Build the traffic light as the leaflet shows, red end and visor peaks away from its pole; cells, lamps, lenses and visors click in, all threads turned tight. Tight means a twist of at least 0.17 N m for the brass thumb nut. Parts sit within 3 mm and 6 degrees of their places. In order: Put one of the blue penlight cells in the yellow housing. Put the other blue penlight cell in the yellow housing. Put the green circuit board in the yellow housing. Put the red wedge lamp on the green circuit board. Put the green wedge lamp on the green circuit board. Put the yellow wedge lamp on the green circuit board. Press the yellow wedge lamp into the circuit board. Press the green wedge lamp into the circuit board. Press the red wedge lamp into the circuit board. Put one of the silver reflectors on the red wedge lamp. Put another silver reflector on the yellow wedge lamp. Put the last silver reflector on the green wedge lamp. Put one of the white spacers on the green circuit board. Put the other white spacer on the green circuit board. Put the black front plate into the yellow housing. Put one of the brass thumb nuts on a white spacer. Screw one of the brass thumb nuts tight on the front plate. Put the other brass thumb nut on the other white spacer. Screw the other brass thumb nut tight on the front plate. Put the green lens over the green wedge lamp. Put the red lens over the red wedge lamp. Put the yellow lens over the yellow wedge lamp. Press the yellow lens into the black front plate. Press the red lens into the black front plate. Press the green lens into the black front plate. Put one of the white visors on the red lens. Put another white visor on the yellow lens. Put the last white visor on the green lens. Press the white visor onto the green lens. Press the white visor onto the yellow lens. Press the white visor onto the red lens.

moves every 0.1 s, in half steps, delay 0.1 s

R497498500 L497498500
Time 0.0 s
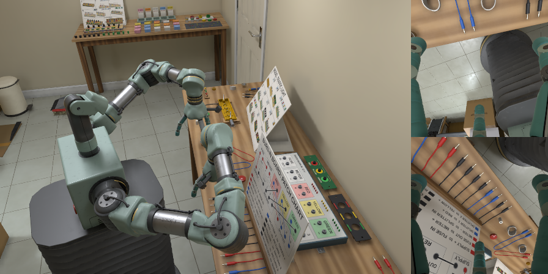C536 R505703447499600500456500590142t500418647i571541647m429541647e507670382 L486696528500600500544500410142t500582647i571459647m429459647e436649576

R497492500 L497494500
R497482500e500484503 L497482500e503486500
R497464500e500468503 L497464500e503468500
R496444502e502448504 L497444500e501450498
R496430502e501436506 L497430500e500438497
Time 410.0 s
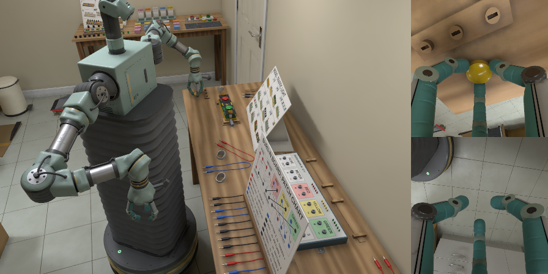C536 R439728450497600499490498400035t500475647i522513647m478513647e374666428 L479751717500600500523500403031t500523646i521488646m480489647e428645705

L527440465500512500500
L549438437500520500500
L567444416500528500500e539476502
L578452401500532500500e557484501
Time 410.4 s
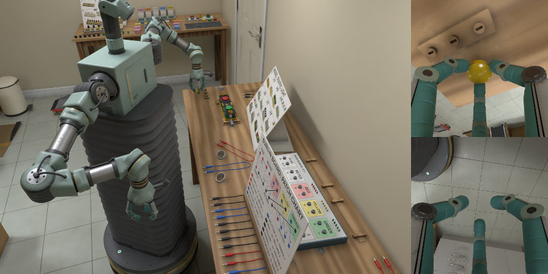C536 R439728450497600499490498400035t500475647i522513647m478513647e374666428 L483743712500600500517500401031t500523646i521488646m480489647e428640705

L582458397500534500500e563492500
L585458393500534500500e571496499
L585458393500534500500e576500496
L585458393500534500500e580504494
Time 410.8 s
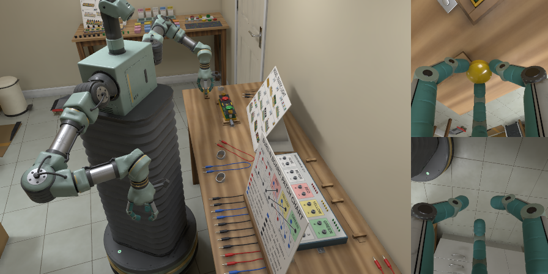C536 R439728450497600499490498400035t500475647i522513647m478513647e374666428 L496736697500600500500500400031t500523646i521488646m480489647e437638705

L585460393498534499500
L585460393498534499500
L585458393498534499500
L585460396500534500500
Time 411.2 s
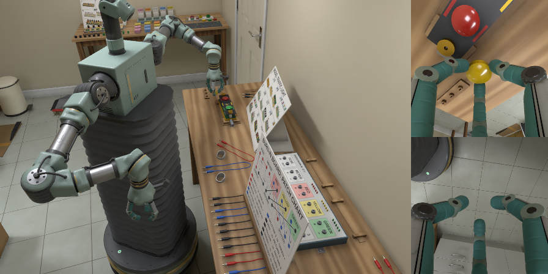C536 R439728450497600499490498400035t500475647i522513647m478513647e374666428 L509730681500600500482500402031t500523646i521488646m480489647e449639704

L582464397500534500500
L570480412500530500500
L550504435500522500500
L528518461
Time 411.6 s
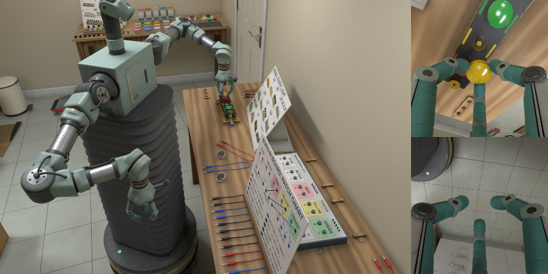C536 R439728450497600499490498400035t500475647i522513647m478513647e374666428 L521726666500600500465500406031t500523646i521488646m480489647e464641701

L512518481
hold
hold
hold
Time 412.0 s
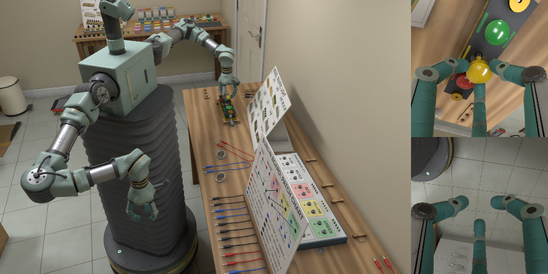C536 R439728450497600499490498400035t500475647i522513647m478513647e374666428 L524729663499600500462500407031t500523646i521488646m480489647e470642698

hold
L499514502
L499530502
L499540502500500503500
L497540500
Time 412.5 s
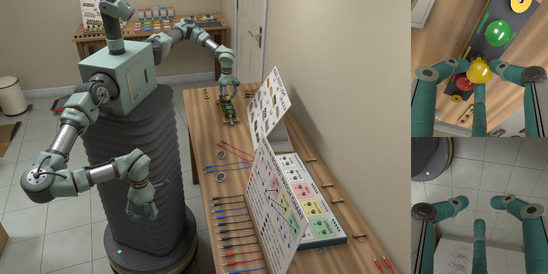C536 R439728450497600499490498400035t500475647i522513647m478513647e374666428 L524730663500600500462500407031t500523646i521488646m480489647e471642698

L499534502t500493497i493505497
L497528500
L497518500
hold
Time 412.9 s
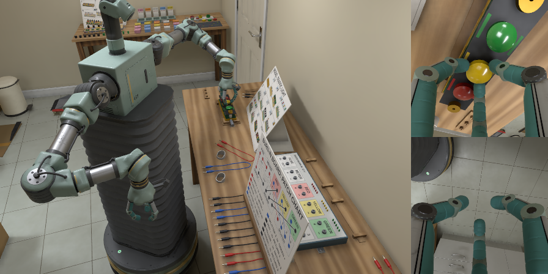C536 R439728450497600499490498400035t500475647i522513647m478513647e374666428 L524736663498600500462499407031t500523646i522488646m480488647e473644697

hold
hold
hold
Lt500495498i494503498m506504497
Lt500498499i498501499m502501499
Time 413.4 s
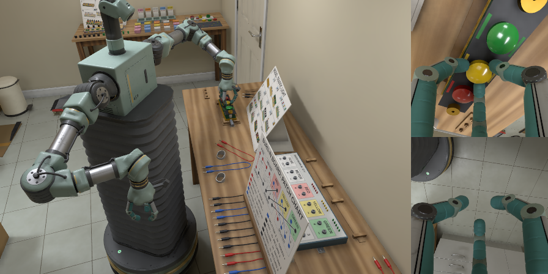C536 R439728450497600499490498400035t500475647i522513647m478513647e374666428 L524737663498600500462499407031t500523646i522488646m480488647e474644697

Lt500501500i501500500m499500500
Lt500502500i502499500m498499500
Lt500503500i503498500m497498500
Lt500503500i503498500
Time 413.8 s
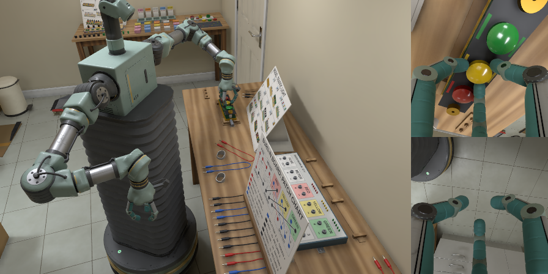C536 R439728450497600499490498400035t500475647i522513647m478513647e374666428 L524738663498600500462499407034t500525646i523488646m479488646e474644697

Li503498501
Lt500502500i503498501m498498501
Lm497498501
Li504498501
L499496502
L499480502
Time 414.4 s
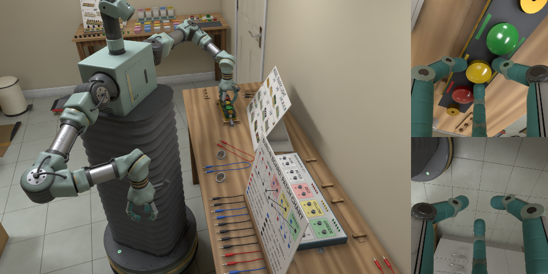C536 R439728450497600499490499400035t500475647i522513647m478513647e374666428 L524738663498600500462499407039t500528646i525486646m477486646e474644697

L499458502500500497500t500499500i503499501
L500440500i500500501m498499500
L498434499t500500501i498501500m499500500
L498450499
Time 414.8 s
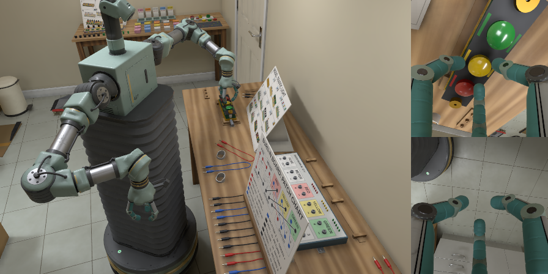C536 R439728450497600499490498400035t500475647i522513647m478513647e374666428 L524732663499600500462500407042t500527646i527485647m475485647e472643698

L498468499501500498500t500501500m501501500
L498486499i499500500
hold
hold
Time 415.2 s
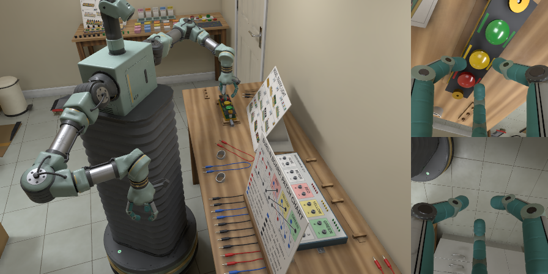C536 R439728450497600499490498400035t500475647i522513647m478513647e374666428 L524727663500600500462500408041t500528646i525486647m475486647e470642698

hold
Lt500495500i496502500m505503500
hold
Lt500495500i496502500m505503500
Lt500495500i496502500m505503500
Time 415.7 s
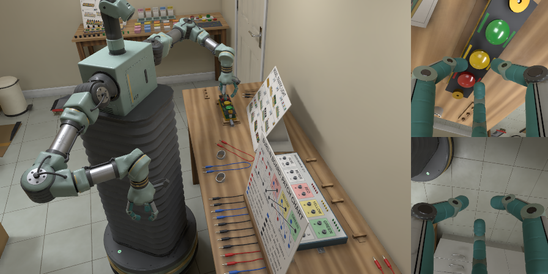C536 R439728450497600499490498400035t500475647i522513647m478513647e374666428 L524727663500600500462500407034t500525646i523487647m478487647e470642698

Lt500495500i496502500m505503500
Lt500495500i496503500m505503500
Lt500495500i496503500m505503500
Lt500495500i496503500m505503500
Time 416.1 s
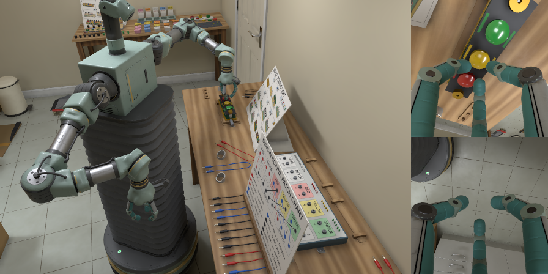C536 R439728450497600499490498400035t500475647i522513647m478513647e374666428 L524727663500600500462500407023t500519646i518489647m484491647e470642698

Lt500495500i495502500m505503500
Lt500495500i495502500m505503500
Lt500495500i495502500m505503499
Lt500495500i495503500m505503499
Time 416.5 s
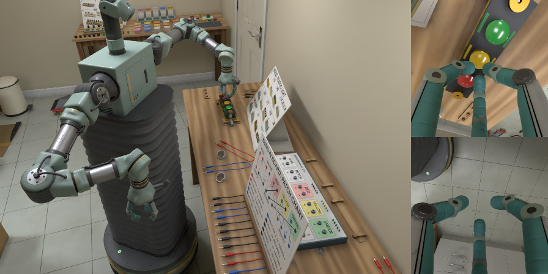C536 R439728450497600499490498400035t500475647i522513647m478513647e374666428 L524727663500600500462500407010t500513646i513492647m490494647e470642698

Lt500495500i495503500m505503500
Lt500495500i495503500
Li495503500
Lt500496498i496503497m505503497
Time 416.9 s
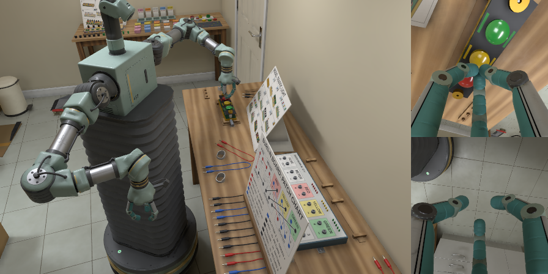C536 R439728450497600499490498400035t500475647i522513647m478513647e374666428 L524727663500600500462500407001t500508647i508495647m494496648e470642698

Lt500494497i493504496m507505496
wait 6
Lt500495498m507504496
L497504500
L499518502
L499532502t500496497m506504496
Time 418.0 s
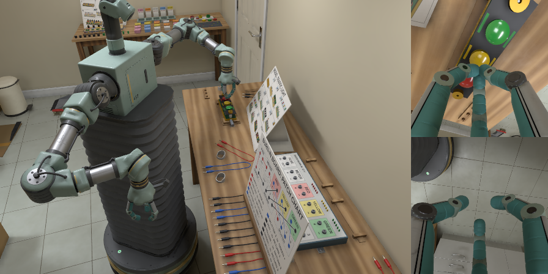C536 R439728450497600499490498400035t500475647i522513647m478513647e374666428 L524728663500600500462500407000t500507647i507496647m494496648e470642698

L500540500i494504497
L498542499
L498538499m506503497
L497534500
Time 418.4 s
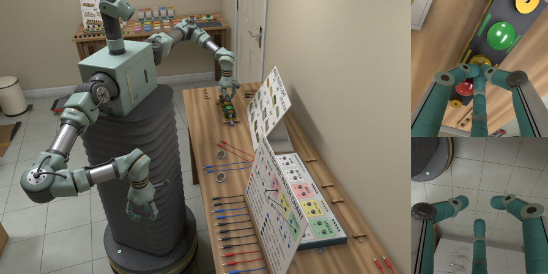C536 R439728450497600499490498400035t500475647i522513647m478513647e374666428 L525734663500600500462500407000t500508647i507496647m494497647e472643698

L496538499
L496542499t500490495i488506493m512506493
Lt500478486i474514479m527514479
Lt500469476i463521463m537521463
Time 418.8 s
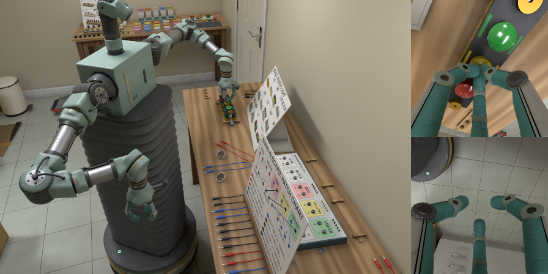C536 R438729449498600499490499400035t500475647i522513647m478513647e374666428 L524734663502600501463501407000t500507646i506496646m494496646e473643697

L499538502498502503500t500469476i463521462m538522461
L499528502t500469477i464521463m537523463
L499510502i464521464
L498492509
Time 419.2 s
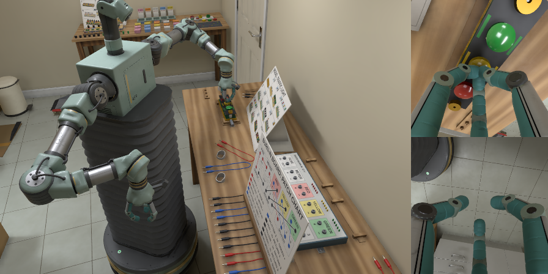C536 R438729449498600499490499400035t500475647i522513647m478513647e374667428 L524735662501600500462501407000t500505645i505497645m495496645e473643697

L497476520
L493468542i464521463
Re500498500 L489470567m537522461e453490519
L483484575
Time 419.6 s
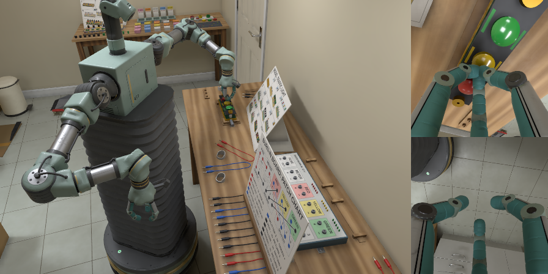C536 R439728450497600499490498400035t500475647i522513647m478513647e374666428 L525733666500600500462500408000t500505646i506497646m496496646e471643698

L486506565
L491522544
L496532525
L499536512
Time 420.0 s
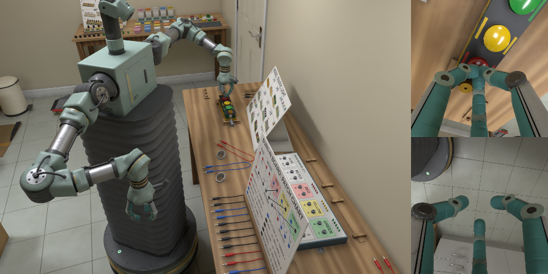C536 R438728450497600499490498400035t500475647i522513647m478513647e374666428 L523733675500600500462500408000t500505646i506497646m496496646e465642700

L499536504t500474481i468518470m532520469
L499540502t500473480i467518469m533519469
Lt500469476i463520462m537522462
hold
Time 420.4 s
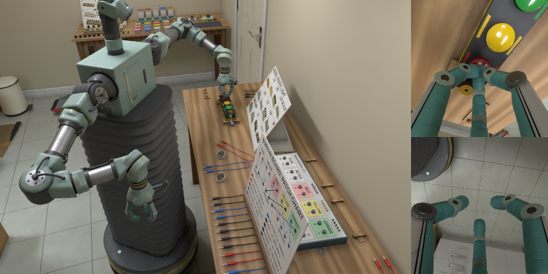C536 R438729449498600499490499400035t500475647i522513647m478513647e374666428 L523735676501600500462501407000t500505646i506497646m496497645e466642700

hold
L498526503
L498508503
L500490493
